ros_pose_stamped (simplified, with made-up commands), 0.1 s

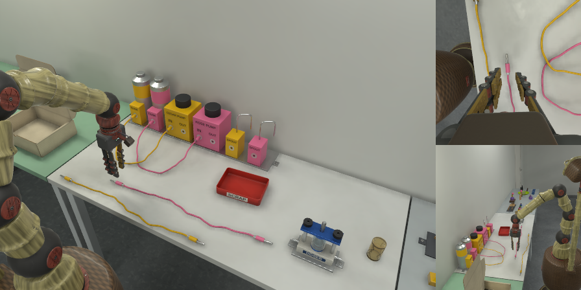R 443 110 93, 1 9 -100, 100 2 1, 32. Base. Camera -202 -669 954, 68 38 -63, 48 -88 0
pose: {position: {x: 0.4426, y: 0.1101, z: 0.0930}, orientation: {x: -0.699, y: -0.714, z: -0.035, w: 0.027}}
gripper: {position: 0.0325}
base: {forward: 0.0000, left: 0.0000, turn_left: 0.000}

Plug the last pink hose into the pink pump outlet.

pose: {position: {x: 0.4414, y: 0.1110, z: 0.0893}, orientation: {x: -0.697, y: -0.715, z: -0.033, w: 0.030}}
